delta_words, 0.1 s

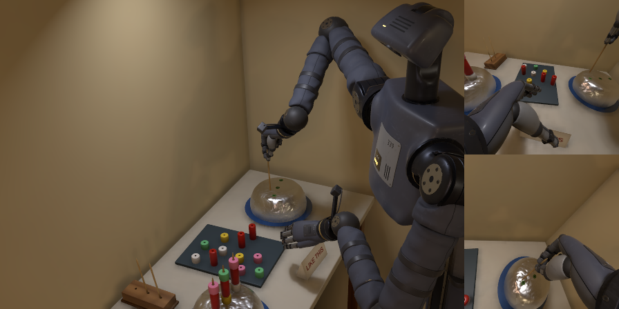R 56 856 1552, -15 99 6, -41 -12 91, 0, tips 15 41 124, 16 57 126, 4 54 125, -10 40 66, -22 39 60. L 147 981 1286, 7 75 66, 99 0 -11, 96, tips 15 12 123, 21 -106 124, 4 -106 125, -13 -107 122, -28 -104 102. Camera 1907, -3 48 88, 100 7 0

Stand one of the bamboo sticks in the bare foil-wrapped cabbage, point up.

R right 17 down 11 away 4 cw 2 open 1t500502499i500499499m500499500r500501500l501499500 L right 0
